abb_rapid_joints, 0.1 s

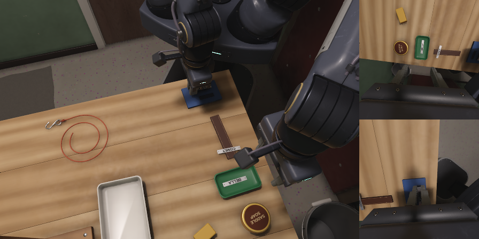R joints -55 45 -16 104 -9 46 99, 364 51 28, 3 -3 -100, -77 -64 0, 9. L joints 7 32 10 74 -26 77 -42, 539 278 146, 0 0 -100, -77 -64 0, 60. Torso joints 427. Camera 738 180 658, -39 -18 -90, -38 93 -2
T_ROB_R: MoveAbsJ [-54.6,44.7,-16.2,104.4,-8.7,45.8,98.7], vmax, fine, tool0;
T_ROB_R: g_MoveTo 8.9;
T_ROB_L: MoveAbsJ [6.9,31.7,10.1,73.8,-25.8,76.9,-42.4], vmax, fine, tool0;
T_ROB_L: g_MoveTo 60.2;
Set_torso [427.1];

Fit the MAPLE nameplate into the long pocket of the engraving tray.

T_ROB_R: MoveAbsJ [-54.2,44.9,-16.2,104.5,-8.8,45.4,98.4], vmax, fine, tool0;
T_ROB_R: g_MoveTo 0.0;
